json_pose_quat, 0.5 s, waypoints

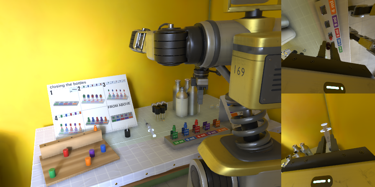R 539 -291 1045, 100 -1 -2, -1 -100 0, 15. L 383 0 928, 0 1 -100, -98 22 0, 15. Base. Camera -532 367 1293, 94 -9 -31, -11 -99 -4
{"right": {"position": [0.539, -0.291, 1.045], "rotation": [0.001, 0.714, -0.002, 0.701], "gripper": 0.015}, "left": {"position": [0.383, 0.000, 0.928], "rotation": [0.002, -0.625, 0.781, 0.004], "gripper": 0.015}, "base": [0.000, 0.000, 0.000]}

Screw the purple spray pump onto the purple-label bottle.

{"right": {"rotation": [0.001, 0.713, -0.002, 0.701], "gripper": 0.000}, "left": {"position": [0.387, -0.041, 0.897], "rotation": [0.001, -0.638, 0.770, -0.001], "gripper": 0.008}}
